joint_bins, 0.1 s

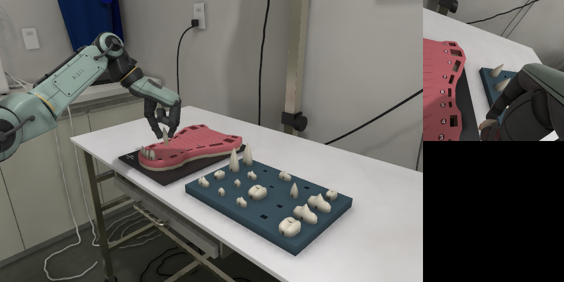R joints -32 -7 120 -33 -93 54, 470 123 896, 1 -1 -100, 87 -50 1, 3, tips 19 38 148, 22 68 150, 8 54 78, -13 51 69. Torso joints 717. Camera 138 -660 1209, 48 79 -38, 85 -53 -3

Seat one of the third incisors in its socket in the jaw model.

113 137 119 121 114 148 0 128 128 128 128 128 128 128 128 128 128 128 128 128
